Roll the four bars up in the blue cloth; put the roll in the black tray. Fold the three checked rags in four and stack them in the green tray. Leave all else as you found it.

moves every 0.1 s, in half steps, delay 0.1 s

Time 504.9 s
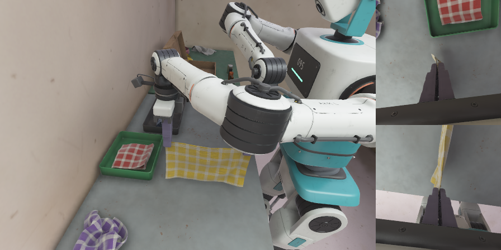C536 R547617369500600500511500599003e537534442 L485617376500600500511500599003e522546311

hold
hold
hold
hold
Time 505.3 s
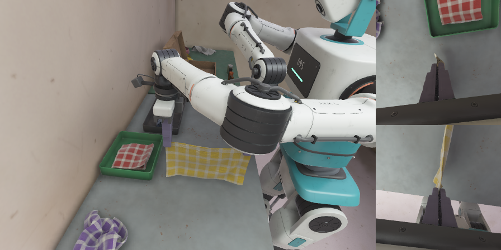C536 R547617369500600500511500599003e537534442 L485617376500600500511500599003e522546311

hold
hold
L500500502
R502506504 L501506506
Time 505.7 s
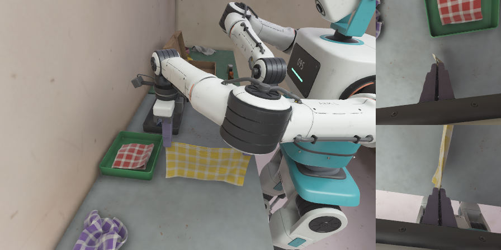C536 R547617369500600500511500599003e537534442 L485617376500600500511500599003e522546311

R501514510 L501514510
R500522516 L502522516
R502528522e496506518 L502528520
R503532525e496506520 L503534525
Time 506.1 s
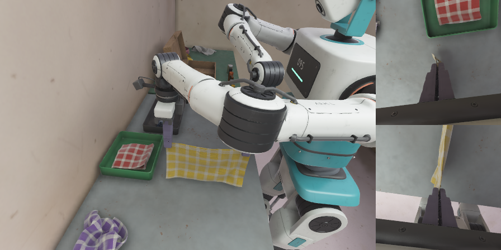C536 R547621372500600500511500599003e536535443 L485621379500600500511500599003e522548313

R503536528e496508522 L503536528
R505538531 L502538532
R504538533 L504538533
R503532528 L503530527
